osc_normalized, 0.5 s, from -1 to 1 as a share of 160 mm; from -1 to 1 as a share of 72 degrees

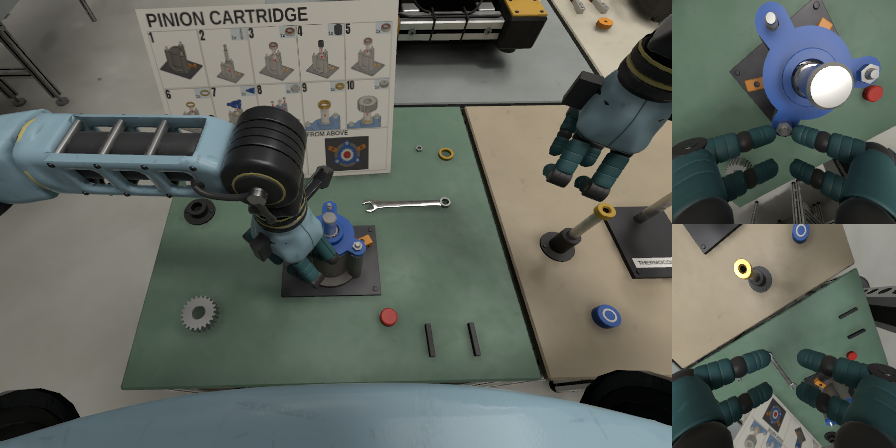R 371 -296 216, 1 1 -100, -86 51 0, 22, tips 19 -19 109, 19 19 109, -19 19 109, -19 -19 109. L 313 53 102, 0 0 -100, -60 -80 0, 12, tips 19 14 109, 19 -15 109, -19 -13 108, -19 13 108. Base. Camera 119 -3 544, 49 -1 -87, -3 -100 0

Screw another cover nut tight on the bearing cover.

[0.000, 0.000, 0.000, 0.000, 0.000, 0.000, 0.62, 0.000, 0.000, 0.000, 0.000, 0.000, 0.000, 0.000, 0.000, 0.000, 0.000, 0.000, 0.000, -0.012, -0.055, 0.001, 0.001, 0.001, 0.337, 0.78, 0.000, 0.000, 0.000, 0.000, 0.000, 0.000, 0.000, 0.000, 0.000, 0.000, 0.000, 0.000, 0.000, 0.000, 0.000]
